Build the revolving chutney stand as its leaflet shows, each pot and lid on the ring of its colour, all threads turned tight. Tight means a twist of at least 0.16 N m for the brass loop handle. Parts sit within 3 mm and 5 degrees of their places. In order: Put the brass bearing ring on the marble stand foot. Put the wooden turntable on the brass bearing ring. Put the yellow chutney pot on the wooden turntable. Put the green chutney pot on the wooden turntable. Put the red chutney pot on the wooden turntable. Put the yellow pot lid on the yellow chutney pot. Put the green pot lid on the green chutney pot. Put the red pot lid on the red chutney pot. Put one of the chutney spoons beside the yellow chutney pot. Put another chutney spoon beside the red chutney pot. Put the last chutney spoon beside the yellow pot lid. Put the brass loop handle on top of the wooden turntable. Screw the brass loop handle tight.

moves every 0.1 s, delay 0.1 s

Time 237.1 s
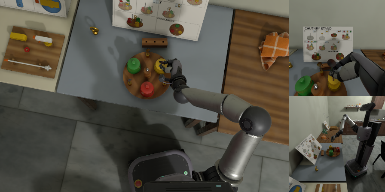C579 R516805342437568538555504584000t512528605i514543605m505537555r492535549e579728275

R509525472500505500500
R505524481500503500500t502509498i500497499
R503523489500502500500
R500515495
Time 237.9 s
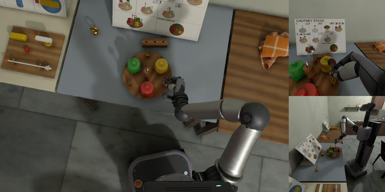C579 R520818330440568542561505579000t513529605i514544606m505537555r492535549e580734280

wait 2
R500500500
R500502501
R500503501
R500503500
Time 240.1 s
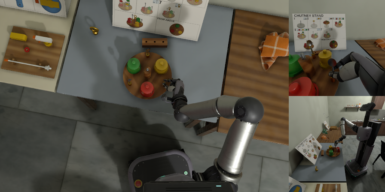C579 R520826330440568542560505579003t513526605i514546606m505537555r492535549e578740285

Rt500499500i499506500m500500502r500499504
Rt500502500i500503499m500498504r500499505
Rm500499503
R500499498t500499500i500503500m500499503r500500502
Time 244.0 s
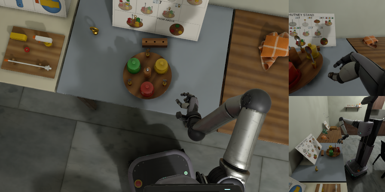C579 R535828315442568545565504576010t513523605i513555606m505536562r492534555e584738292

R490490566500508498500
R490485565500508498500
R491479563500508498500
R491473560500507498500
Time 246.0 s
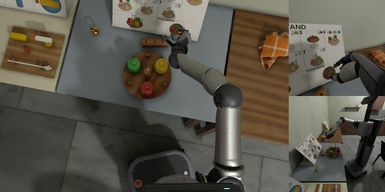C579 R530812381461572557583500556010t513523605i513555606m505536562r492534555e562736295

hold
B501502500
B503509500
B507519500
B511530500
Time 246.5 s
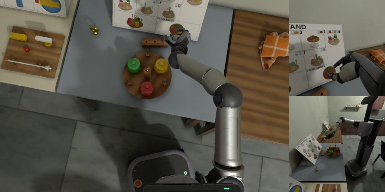C579 R529812381461572557583500556010t513523605i513555606m505536562r492534555e561736295

B515539500
B517548500
B520555500
B522560500
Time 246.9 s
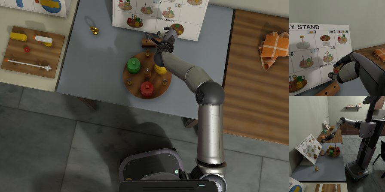C579 R513812384461572557583500556010t513523605i513555606m505536562r492534555e545736297

B524564501
B524567501
B524568500
B524566500
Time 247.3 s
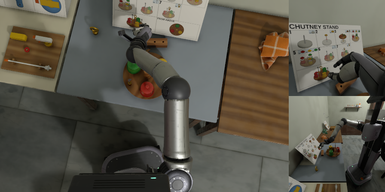C579 R485812387461572557583500556010t513523605i513555606m505536562r492534555e517736301

B523563500
B522558500
B520553500
B517545501
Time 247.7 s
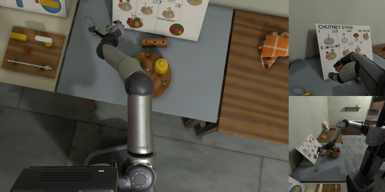C579 R460812391461572557583500556010t513523605i513555606m505536562r492534555e490736304

B513537501
B510527500
B506517500
hold
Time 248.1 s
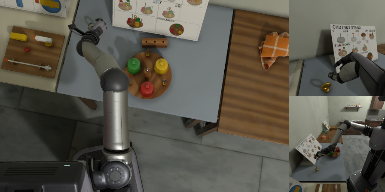C579 R441812393461572557583500556010t513523605i513555606m505536562r492534555e473736306

hold
hold
hold
hold
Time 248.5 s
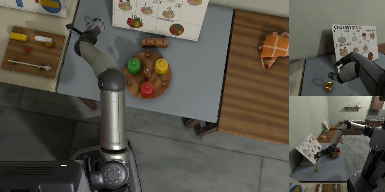C579 R439812393461572557583500556010t513523605i513555606m505536562r492534555e471736307

hold
hold
hold
hold
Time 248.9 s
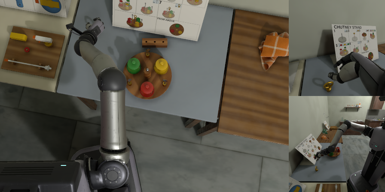C579 R439812393461572557583500556010t513523605i513555606m505536562r492534555e471736307

R499504499e500505500
R499512499e500514500
R499523499e500523500
R500530499e499529501
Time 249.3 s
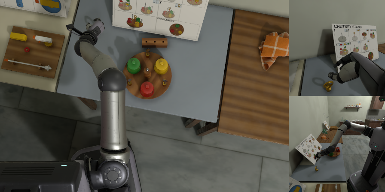C579 R439813393461572557583500556010t513523605i513555606m505536562r492534555e471738307

R500531499e499530501
R500530499e499529501
R499525499e500526500
R499523499e500525500
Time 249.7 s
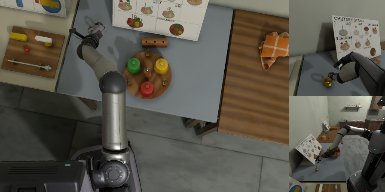C579 R439824394461572557583500556010t513523605i513555606m505536562r492534555e471748307

R499518499e501522499
R499511498e501515499
hold
hold
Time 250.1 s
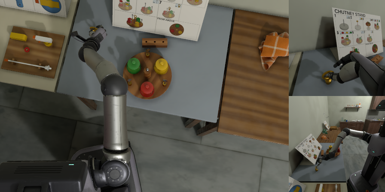C579 R439831393461572557583500556010t513523605i513555606m505536562r492534555e471755307

R500499499
hold
hold
R500497498500502500500t500498500i500502500
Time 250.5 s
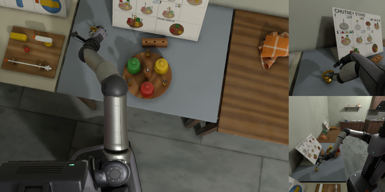C579 R439831393461572557583500556010t513523605i513555606m505536562r492534555e471756307

R500495496499504499500t500490500i500510500
R501498493498508499500t500490500
R502505492498510498500
R502516493498508499500
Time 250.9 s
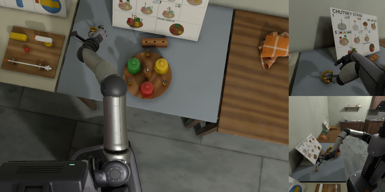C579 R439831393464573558585500553020t513517605i513562606m505536562r492534555e471755306

R501523496
R500528498
R499529499
R499528499
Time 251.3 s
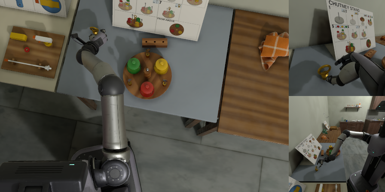C579 R440839391469574559589500547025t513513605i513565606m505536562r492534555e468759308

R499525499
R500518499
R500510499
hold
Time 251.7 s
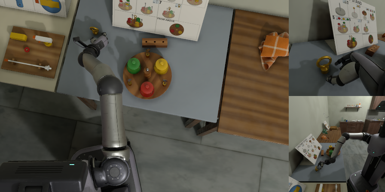C579 R440847391469574559588501547025t513513605i513565606m505536562r492534555e466766309

hold
hold
R496501504
R493503510501501499500
R490505515
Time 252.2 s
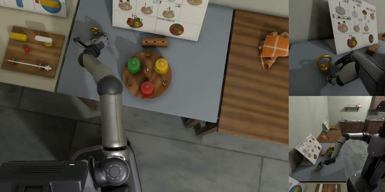C579 R440848392469574559588500547025t513513605i513565606m505536562r492534555e466767309

R491505515t500506500i500495500
R493504511i500494500
R496502506t500506500i500493500
Rt500505500i500493500
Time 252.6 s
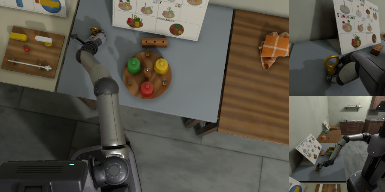C579 R437850397470574560589499546020t513517605i513562606m505536562r492534555e462774309

R498499501t500505500i500493500
Rt499505500i500493500
Rt500501499i500496499
Rt500509498i501489497r500500499
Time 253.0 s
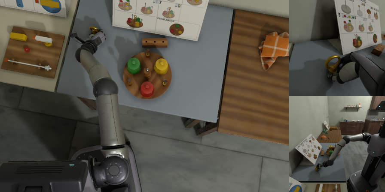C579 R436850398470574560589500546013t513521605i513556606m505536562r492534555e461775309

Rt501516495i502483494m500500497r500500497
Ri502485495
Rt501512497i502489497
Rt501510498i502491497m500500497r500500498
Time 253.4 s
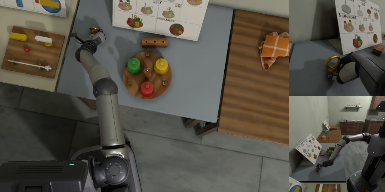C579 R436850398470574560589500546011t513522604i513554606m505537560r492534553e461775309

R500498499r500500498
R501490498m500500497r500500498
R503480496i501490497m500500497r500500498
R510468490500502500500
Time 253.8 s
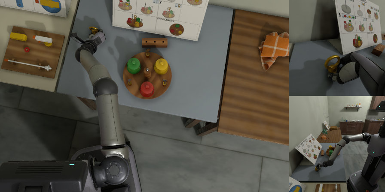C579 R436850397470574560589500546012t513522605i513555606m505537557r492534551e461774309

R518462482500504500500m500500498r500500498
R528459473500507500500t501512497i501488497m500501498r500501498
R535461466500508500500t501514496i502486496
R540464461500509500500t502516495i503485495
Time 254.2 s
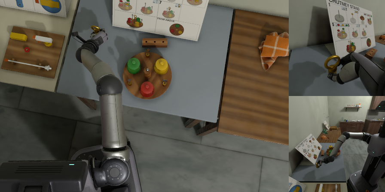C579 R442838393472574561591499542012t513521605i513554605m505537554r492534549e467761308

R542468459500510500500t502518495i503483494r499501499
R543471458500510500500t502519494i503481493
R544473458500510500500t502520493i503480492
R544474457499510500500t502520493i503480492r500501499
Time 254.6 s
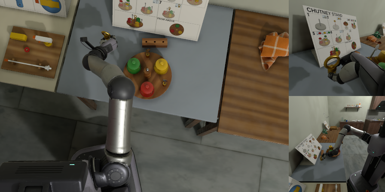C579 R456827380478574564595500532010t513523604i513554605m505538553r491536547e479746302

R545475457499511500500
R545476456499511500500
R545477457500511500500
R545478457500511500500
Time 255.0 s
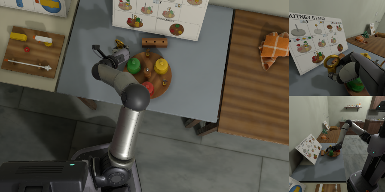C579 R472819366486574566598500521010t513523604i513554605m505538553r491536547e491736293

R544479457500510499500
R541481460500510499500
R537484464500509500500
R532488469500508500500
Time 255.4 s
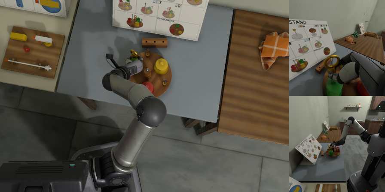C579 R486812353493574567599500511010t513523604i513554605m505538553r491537547e503729281

R526492474500507500500
R520497480
R514502486499504500500
R508503492
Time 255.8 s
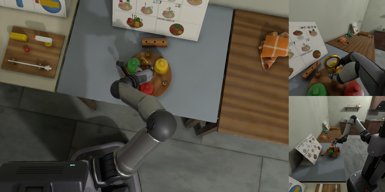C579 R498809342499574568600500502010t513523604i513554605m505538553r491537547e510727272

hold
hold
hold
hold
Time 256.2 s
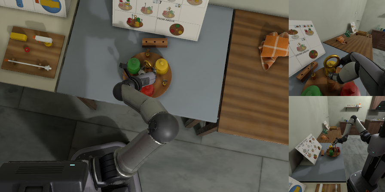C579 R500810340500574567600501500010t513523604i513554605m505538553r491537547e511727270

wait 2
R499502499502500500500
R498504498503500500500
R498507497504500500500
R498508498504500500500
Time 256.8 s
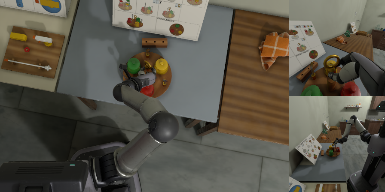C579 R500811340500573569600501500010t513523604i513554605m505538553r491537547e511728271

R498510498
R499511499
R499509499
R499506500
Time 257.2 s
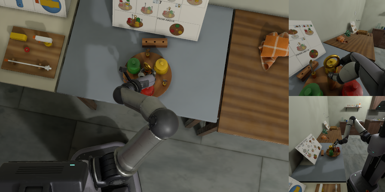C579 R500814340500571571600501500010t513523604i513554605m505538553r491537547e511730274

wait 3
Rt501510497i502489497
Rt499500500i500499500
Rt500499500i500501500
Rt500498500i500503500
Rt500497500i500503500
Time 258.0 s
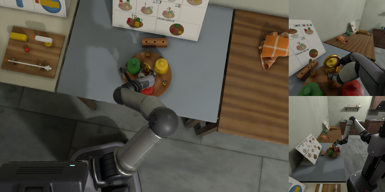C579 R500815340500571571600501500012t513522604i513555606m505538553r491537547e511730275

Rt500495500i500505500m500500502r500499502
Rt500496500m500500505r500499504
Rt500498500r500499504
Rm500500505r500499505
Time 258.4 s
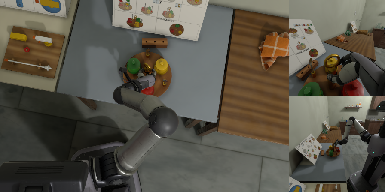C579 R500815340500571571600501500018t513518604i513560606m505537555r491536548e511730275

Rt500501500m500499504r500499504
R499496496t500493500i500507499m500500502r500499504
R499490490t500486500i500514499m500500502r500499503
R499484484t500486500i500513500m500500502
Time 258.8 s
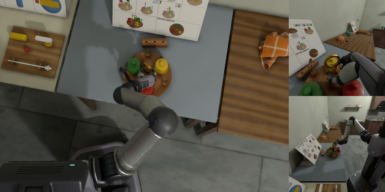C579 R500815340500571571600501500020t513517604i513562606m505537560r491534554e511730275

R499480481499500500500
R499480484495500500500
R499484493490500500500e485479483
R499489503485500500500e476479492
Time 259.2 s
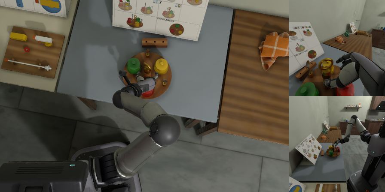C579 R500809334500572570600501500040t512503604i512575605m505537562r491534555e512726267

R499491510480500500500e476484500
R498493513478500500500e484493505
R499492514476500500500e491499509
R499494516478500500500
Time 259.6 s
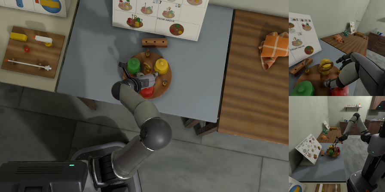C579 R500807336500585553600500499041t512503604i513575605m505537562r491534555e505720266

R498494520480500500500
R493496518486499500500
R487497510492500500500
R486498502
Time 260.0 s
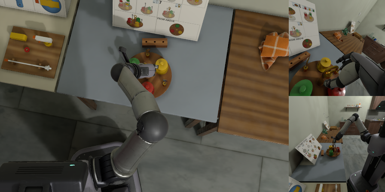C579 R499805340500594533600500499041t512503604i513575605m505537562r491534555e502722272

R490499498
hold
hold
hold
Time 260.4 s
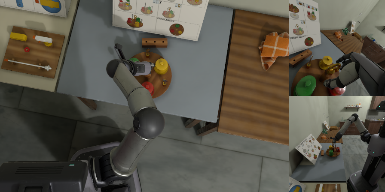C579 R496805342500596529600500499041t512503604i513575605m505537562r491534555e500722273

hold
R497498493500499500500
R493498487
R486498484
R479498486
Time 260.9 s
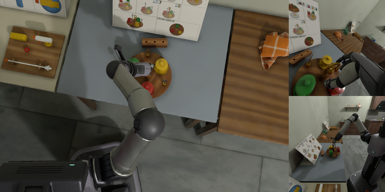C579 R495805341500596529600500500041t512503604i513575605m505537562r491534555e500721272

R474499496
R474499506
R482499518i499496500
R493499524i500494500
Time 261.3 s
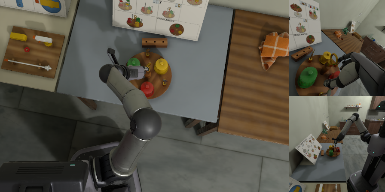C579 R488805338500596529600500500043t512503604i512580605m505537562r491534555e497720273

R506499524i501493500
R517499518
R524500506i502498501
R525501493i502502501
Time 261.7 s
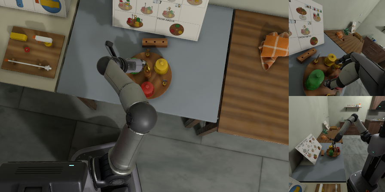C579 R488805345500596529600500500039t513503604i512571605m505537562r491534555e495722278

R518501481
R508501474i500507500
R493500475i499507499
R482500480i498506499
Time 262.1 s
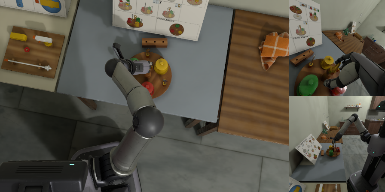C579 R494805343500596529600500500038t513503604i515570606m505537562r491534555e500722273

R474499493
R474499506i498499500
R482499518i498496500
R493499524i499493501
